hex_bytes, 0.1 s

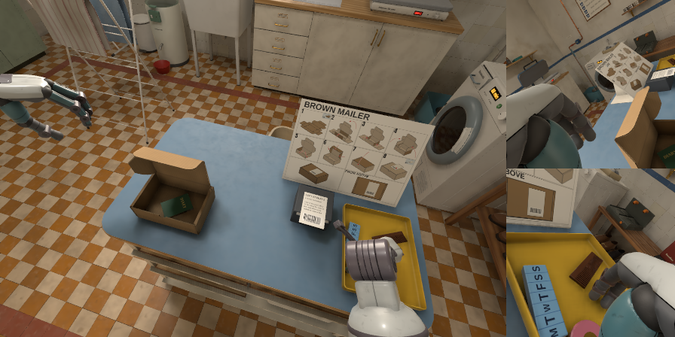R 375 705 210, 3 100 1, 94 -4 35, 96, tips 21 -1 153, 30 115 155, 6 114 155. L -433 409 435, 28 95 10, -84 30 -45, 56, tips 21 -20 153, 30 -96 155, 6 -97 155. Base. Camera 730, 4 79 61, 100 -5 0

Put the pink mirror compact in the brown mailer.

8008008008008008005908008008008007F28008007ED800800800800800800800864800800800800800800800800800800800800
